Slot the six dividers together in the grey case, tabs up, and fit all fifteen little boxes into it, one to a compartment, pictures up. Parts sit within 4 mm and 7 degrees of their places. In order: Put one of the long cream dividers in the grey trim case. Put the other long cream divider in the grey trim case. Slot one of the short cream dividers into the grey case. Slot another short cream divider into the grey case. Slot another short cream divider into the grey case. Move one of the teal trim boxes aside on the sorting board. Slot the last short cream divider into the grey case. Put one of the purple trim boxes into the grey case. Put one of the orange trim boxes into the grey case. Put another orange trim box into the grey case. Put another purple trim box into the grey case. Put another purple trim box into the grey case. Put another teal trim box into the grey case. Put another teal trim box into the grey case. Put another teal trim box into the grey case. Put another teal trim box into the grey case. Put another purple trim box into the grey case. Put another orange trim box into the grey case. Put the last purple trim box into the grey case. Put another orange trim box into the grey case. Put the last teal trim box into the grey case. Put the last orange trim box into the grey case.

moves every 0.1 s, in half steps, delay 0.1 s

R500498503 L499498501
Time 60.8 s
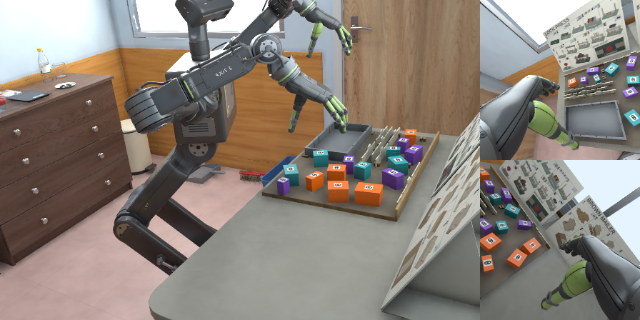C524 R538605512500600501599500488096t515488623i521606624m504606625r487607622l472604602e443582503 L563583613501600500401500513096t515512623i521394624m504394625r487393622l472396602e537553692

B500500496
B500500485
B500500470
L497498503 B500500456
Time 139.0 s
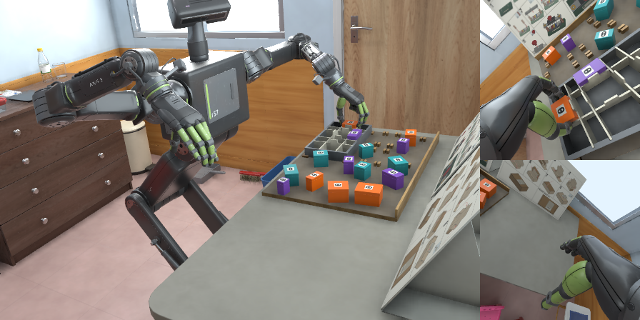C524 R466605489500600501580500440096t515488623i521606624m504606625r487607622l472604602e380582528 L586652639499600500415499552045t515484624i523424625m506424625r490458556l478458551e554601729

Lt500501500i500499500m500499500r500501500
Lt500503500i500497500m500497500r500501500
Lt500502500
hold
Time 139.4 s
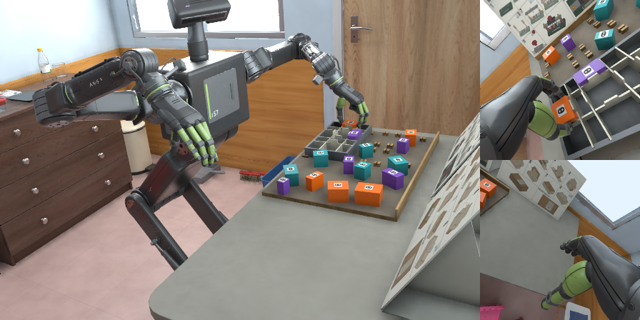C524 R466605489500600501580500440096t515488623i521606624m504606625r487607622l472604602e380582528 L586652639499600500415499552049t515486624i524422625m506422625r490458556l478458551e554601729

L500496500t500503500i500496500m500497500r500500503l500501501
L500482500m500497500r500501504l501502505
L498466496500502500500t500504500i500495500m500495500r500501507l500501504
L492458473500508500500l500501503
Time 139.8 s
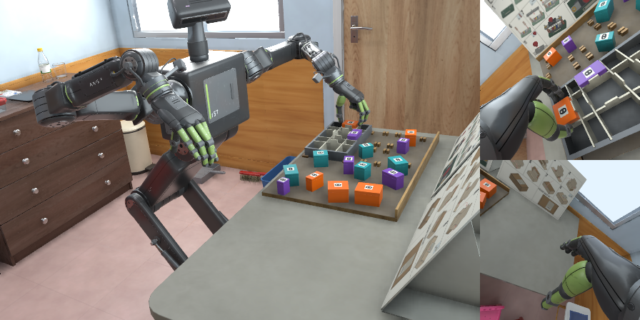C524 R466605489500600501580500440096t515488623i521606624m504606625r487607622l472604602e380582528 L586650639499600500415499552055t515489624i524418625m506418625r490459559l478460554e554601729

L485460445500516500500r500500504l501502503
L475474409500528500500r500500502l501502503e552448434
L467488380500536500500r500500502e564442404
L462498367500540500500r500500502l500500502
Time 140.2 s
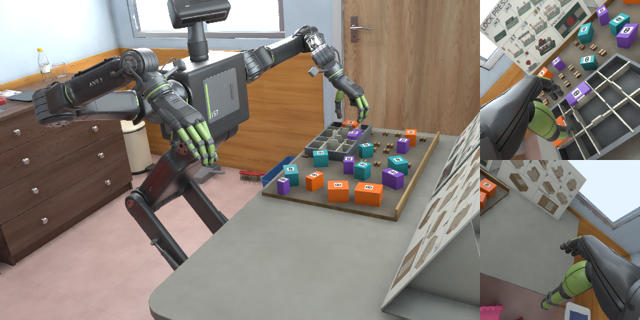C524 R466605489500600501580500440096t515488623i521606624m504606625r487607622l472604602e380582528 L581643625499600500424500565060t514491625i524416625m506416625r490460564l479462557e561593720

L460500363500542500500
L460500366497542500500l500499501
L459498367497542500500e530470376
L459498367497542500500e519476373
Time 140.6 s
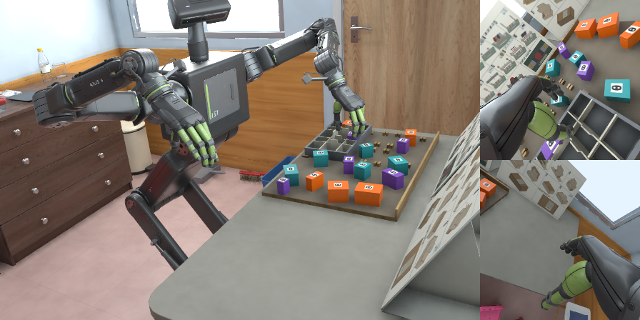C524 R466605489500600501580501440096t515488623i521606624m504606625r487607622l472604602e380582528 L573643595500600501448499585060t515491625i524416625m506415625r490460566l478461559e573583694

L462500367497542500500e510488374
L462500367499542499500
L462498367499542499500
L462500367497542500500
